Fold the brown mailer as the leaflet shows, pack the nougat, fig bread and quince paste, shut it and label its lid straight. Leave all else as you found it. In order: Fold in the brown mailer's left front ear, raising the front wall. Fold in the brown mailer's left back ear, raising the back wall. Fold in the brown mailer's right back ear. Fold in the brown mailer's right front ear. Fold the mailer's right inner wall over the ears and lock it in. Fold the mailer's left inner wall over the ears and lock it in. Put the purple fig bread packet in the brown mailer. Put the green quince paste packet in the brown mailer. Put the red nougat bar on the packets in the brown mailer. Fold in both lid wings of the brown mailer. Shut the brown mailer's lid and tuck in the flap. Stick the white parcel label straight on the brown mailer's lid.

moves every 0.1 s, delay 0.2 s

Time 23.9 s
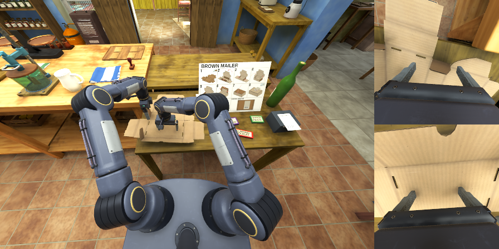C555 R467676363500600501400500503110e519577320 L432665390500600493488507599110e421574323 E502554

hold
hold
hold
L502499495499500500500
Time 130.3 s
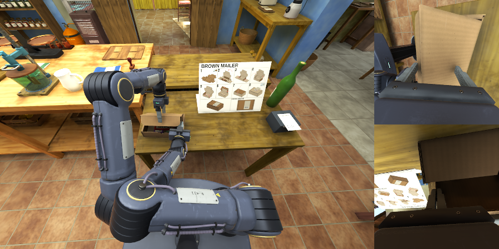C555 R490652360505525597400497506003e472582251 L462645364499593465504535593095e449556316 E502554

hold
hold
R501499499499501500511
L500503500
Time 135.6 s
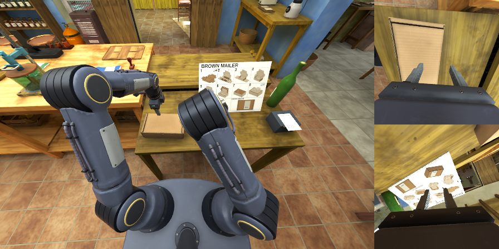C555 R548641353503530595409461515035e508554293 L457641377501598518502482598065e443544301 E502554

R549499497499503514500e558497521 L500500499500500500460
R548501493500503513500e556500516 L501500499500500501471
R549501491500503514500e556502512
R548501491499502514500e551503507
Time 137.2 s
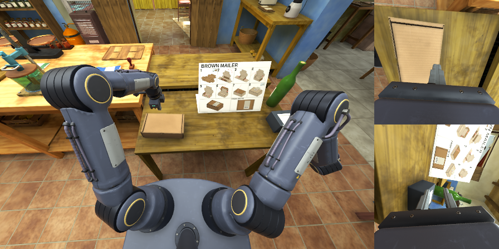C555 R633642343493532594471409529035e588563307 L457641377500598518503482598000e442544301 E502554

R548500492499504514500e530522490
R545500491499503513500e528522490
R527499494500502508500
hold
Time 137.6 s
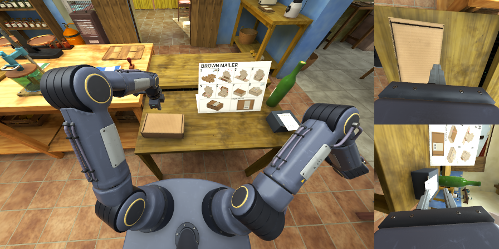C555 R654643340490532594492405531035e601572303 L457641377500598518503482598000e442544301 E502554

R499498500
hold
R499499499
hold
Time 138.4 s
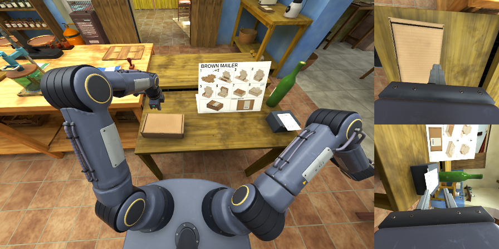C555 R659643339490531595497405531035e606576301 L457641377500598518503482598000e442544301 E502554

R499498499
hold
R499505502504500500500
R500517509510500501500
R501524514515500501500
R501525514516501501500
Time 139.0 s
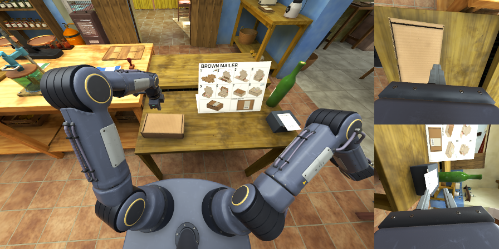C555 R658644340490529595497404529035e607577301 L457641378500598518503482598000e442544301 E502554

R500519515512501501500
R499510516506500500500
R497503517502500500500
R497500517
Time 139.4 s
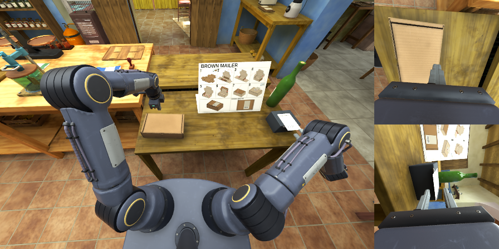C555 R659654346490509599499400509035e613591301 L456641377500598518503482598000e442544301 E502554

R497499514e494501507
Re496502505
hold
L499499498
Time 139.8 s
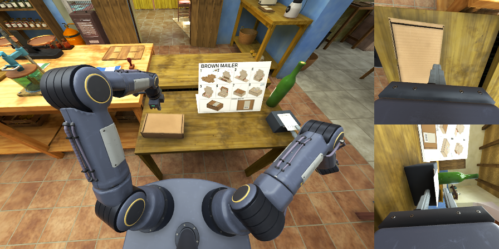C555 R658655354490507599499400507035e612593303 L456641377500598518503482598000e442544301 E502554

R499499499500500500466
hold
hold
hold
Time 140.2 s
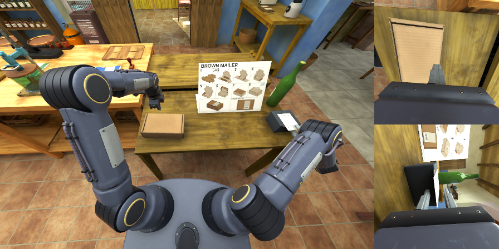C555 R658655354490507599499400507035e612593304 L456641377500598518503482598000e442544301 E502554

R499498499
hold
hold
hold
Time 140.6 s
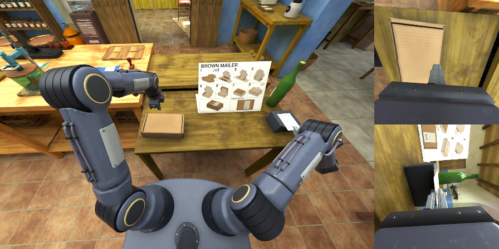C555 R658655354490507599499400507001e612593304 L456641377500598518503482598000e442544301 E502554

hold
hold
R499488499
R499476498
R499469496
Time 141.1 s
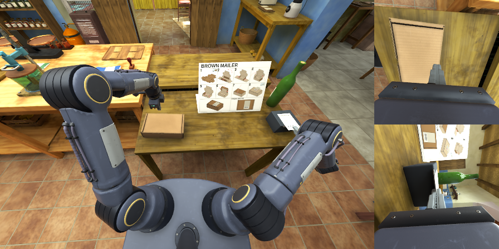C555 R658655354490507599499400507000e612593304 L456641377500598518503482598000e442544301 E502554

R499469491498500500500
R497471477492500499500
R491474466487500498500e484464495
R474484475491500499500e478467500
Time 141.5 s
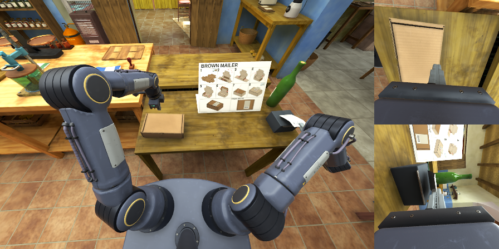C555 R658643351490510599499400510000e609584302 L456641377500598518503482598000e442544300 E502554

R456493492497500500500e475473504
R448499504500500500500e474478506
R446500507501501500500e474479506
R446501506e476482504
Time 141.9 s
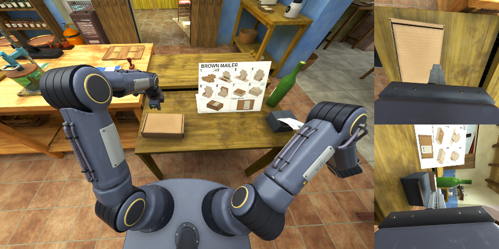C555 R645637343491521597498402520000e601569301 L456641377500598518503482598000e442544301 E502554

R447501506501500500500e477485503
R447501506502500500500e477486503
R447501506e478488503
R448501506501500500500e479489503
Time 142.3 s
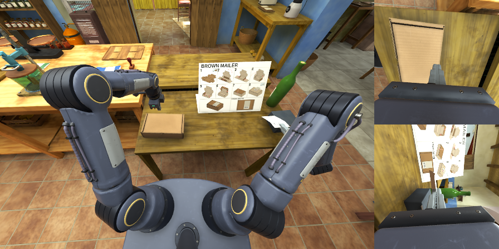C555 R622638347493519598499402519000e590561303 L457641377500598518503482598000e442544301 E502554

R447501507501501500500e478490504
R448501506501501500500e478493505
R447501506501501500500e477495507
R448501506e476498508
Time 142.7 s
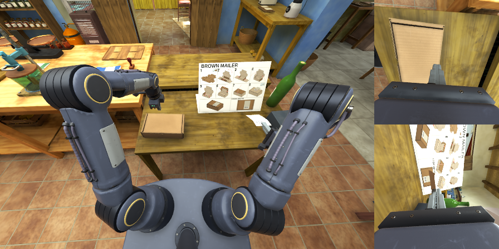C555 R599639350495517598499402517000e580556304 L457641377500598518503482598000e442544301 E502554

R449501506502500500500e475500510
R448501506e472502510
R448501506501501500500e469502510
R448501505501501500500e467503510
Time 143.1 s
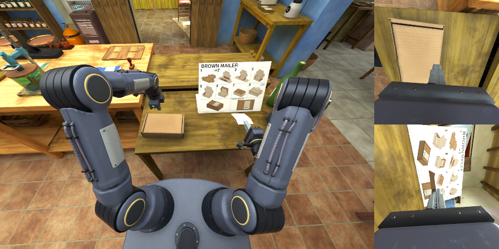C555 R577640353496515599499401515000e570554308 L457641377500598518503482598000e442543301 E502554

R450501504502501500500e466504510
R450501503e464505507
R451502501501501500500e463505505
R451502500501501500500e463506503
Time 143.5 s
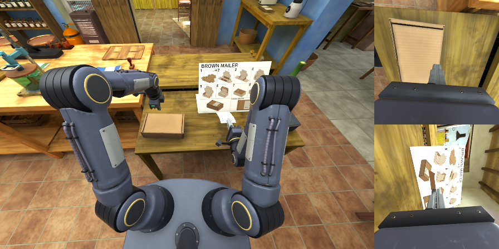C555 R554640355497513599499401513000e555556312 L457641377500598518503482598000e442544301 E502554

R450502500501501500500e463506501
R452502501501501500500e466506498
R451503500501501500500e466507497
R450503500502501501500e466507496
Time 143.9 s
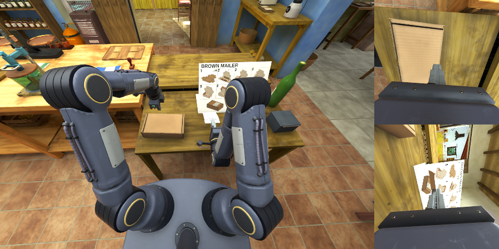C555 R532642356498512599499401512000e539558313 L457641377500598518503482598000e443544301 E502554

R451502500
R450502500501501500500
R451502500501501500500
R451503500501501500500
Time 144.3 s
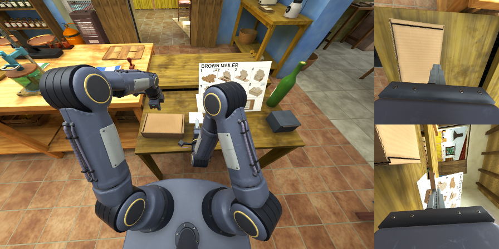C555 R510643356500510599500401510000e524561311 L457641377500598518503482598000e443544301 E502554

R450503500
R451502499501500500500
R452502499502500500500
R451502500
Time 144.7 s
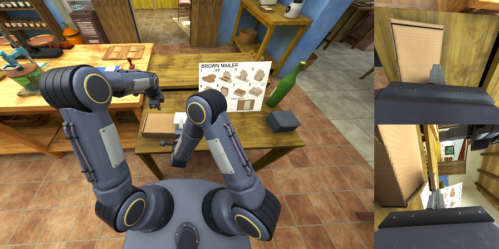C555 R488644356502509600500400509000e512565308 L457641377500598518503482598000e443544301 E502554

R455502500501501500500
R473501499
R492500499
hold
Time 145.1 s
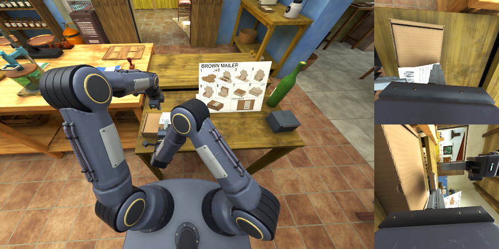C555 R468646356503507600500400507000e502571305 L457641377500598518503482598000e443544301 E502554

R502499499
hold
hold
R502499499
R503499499
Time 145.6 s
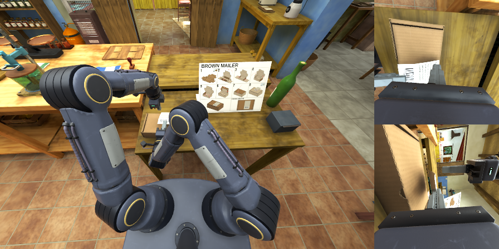C555 R467646356503507600500400507000e500572304 L457641377500598518503482598000e443544301 E502554

hold
hold
hold
R502507498 L508506499
R503515496 L515512499
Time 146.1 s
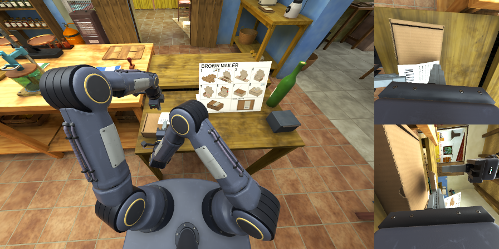C555 R468646356503507600500400507000e501572304 L457641377500598518503482598000e443544301 E502554

R503516497 L519515498
R502513497 L519514498
R501513497 L518514498500500499500
R500512498500500501500 L516513498e513505507
